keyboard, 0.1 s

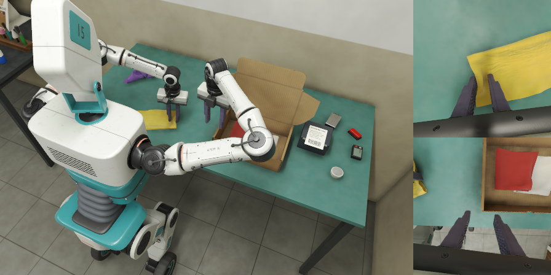R 37 844 768, 0 100 0, 87 0 -50, 51. L -151 1004 934, -6 100 1, -99 -6 11, 25. Base. Camera 1018, 0 77 63, 100 -1 0

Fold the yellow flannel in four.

L> a1 x4
